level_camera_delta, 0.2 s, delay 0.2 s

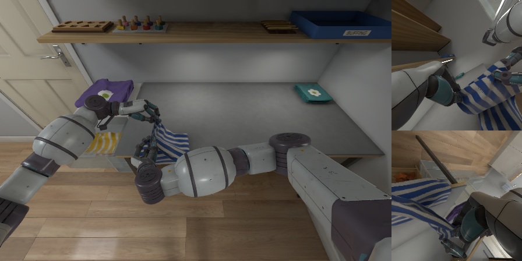R -198 540 411, 9 1 100, -84 53 7, 0, tips 18 41 152, 29 54 152, 6 57 152. L -195 534 543, 61 78 14, -76 62 -19, 0, tips 22 -49 155, 31 -67 156, 4 -58 153. Base. Head 0 49. Camera 1492, 0 75 66, 100 0 0

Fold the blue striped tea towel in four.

R473535497499500491500t508536485i499482490m501492495 L475534497503496491500t504457479i496532486m503509494 E500499
